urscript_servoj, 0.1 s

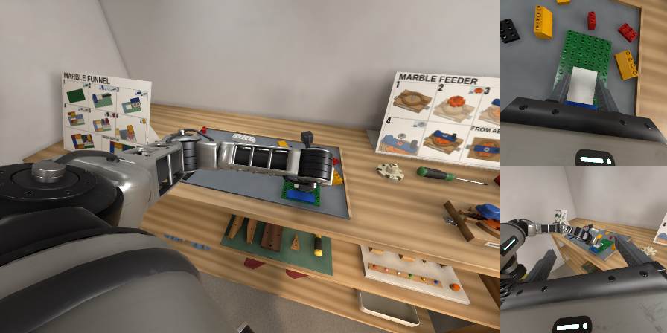R joints 26 41 18 116 -58 85 -32, 370 -212 1134, 18 98 -10, 98 -18 1, 110. L joints 58 41 -71 112 -155 95 88, 513 214 850, 59 30 -75, 45 -89 0, 47. Torso joints 356. Base. Head 43 40. Camera 103 58 1238, 56 52 -64, 68 -74 0
servoj([0.4586, 0.7141, 0.3194, 2.0182, -1.0071, 1.4863, -0.5617]) # right
rq_move(0) # right
servoj([1.0037, 0.7219, -1.2354, 1.9480, -2.7024, 1.6644, 1.5291]) # left
rq_move(146) # left
set_torso([0.356])
set_base([0.000, 0.000, 0.0000])
set_head([0.7440, 0.7008])

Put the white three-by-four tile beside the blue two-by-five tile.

servoj([0.9968, 0.7202, -1.2389, 1.9437, -2.7095, 1.6585, 1.5337]) # left
rq_move(171) # left
set_base([0.000, 0.000, 0.0003])
set_head([0.7417, 0.7003])
